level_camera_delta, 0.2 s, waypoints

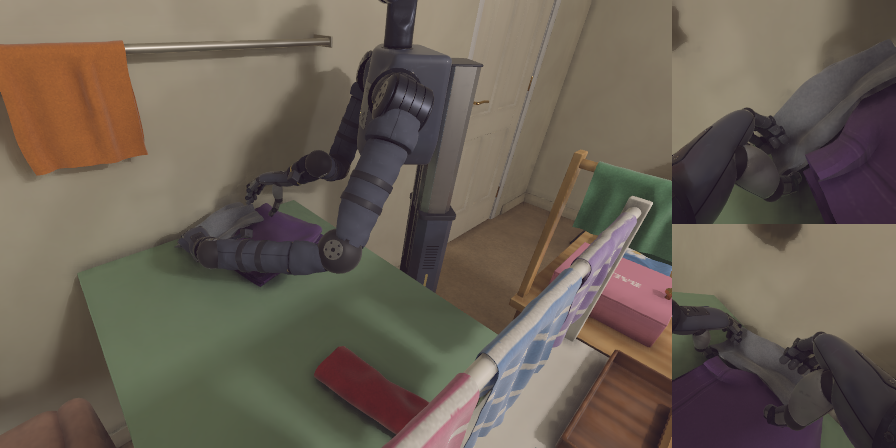R -206 499 897, -38 92 -4, -87 -34 35, 59, tips 15 10 124, 21 83 126, 4 84 125, -13 84 122, -28 86 109. L -370 614 830, -22 86 47, 61 49 -62, 42, tips 16 -21 124, 21 -77 125, 4 -79 125, -12 -76 122, -28 -78 109. Base. Camera 1441, 1 53 85, 100 -3 0

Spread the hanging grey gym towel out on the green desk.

R500500500500500500499t500501500i500500500m500500500r500499500l500500500 L497500503505500503464t502474493i500515497m500510498r500505500l500505500 B500500500
